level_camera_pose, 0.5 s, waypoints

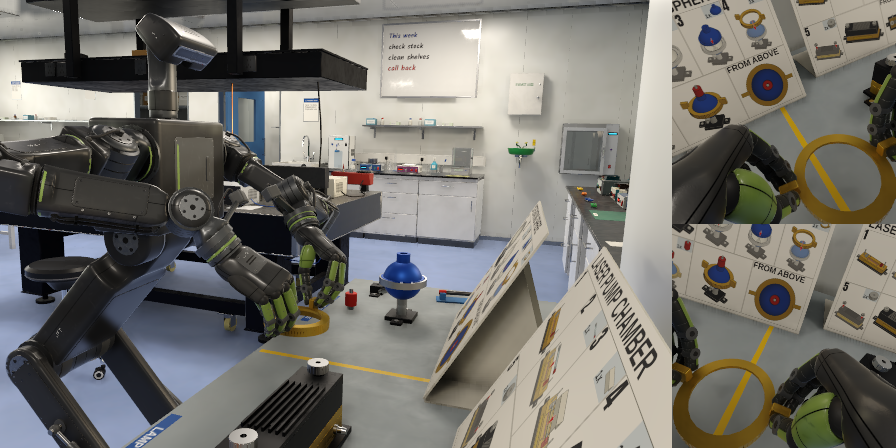R -86 289 823, 16 93 34, 91 0 -42, 5, tips 15 37 124, 20 58 125, 4 58 125, -13 53 122, -28 55 109. L -32 289 940, -16 92 -34, -91 0 42, 6, tips 15 -36 124, 21 -57 126, 4 -57 126, -13 -50 122, -27 -53 109. Base. Camera 379, 0 16 99, 100 -2 0
R479572456516593534591500458005t500500500i500500500m500500500r500500500l500500500 L492572485484592466409500542006t500500500i500500500m500500500r500500500l500500500 B500500500

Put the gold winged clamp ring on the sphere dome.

R479561456516593534591499458000t501511496i500492497m500496498r500501500 L492561485484593467409499542000t500495498i500504499m500503499l499499500
